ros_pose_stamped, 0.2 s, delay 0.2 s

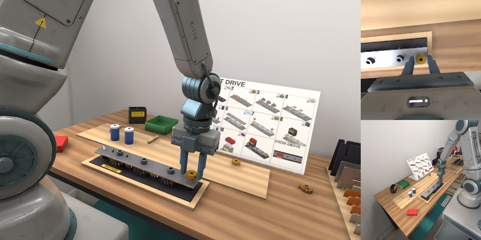R 392 -153 916, 0 0 -100, 0 -100 0, 35. Base. Camera -69 -311 1220, 87 38 -32, 43 -90 9
pose: {position: {x: 0.3918, y: -0.1526, z: 0.9162}, orientation: {x: 1.000, y: 0.000, z: 0.002, w: 0.002}}
gripper: {position: 0.0350}
base: {forward: 0.0000, left: 0.0000, turn_left: 0.000}

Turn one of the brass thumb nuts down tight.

pose: {position: {x: 0.3918, y: -0.1527, z: 0.9160}, orientation: {x: 0.902, y: 0.432, z: 0.002, w: 0.005}}
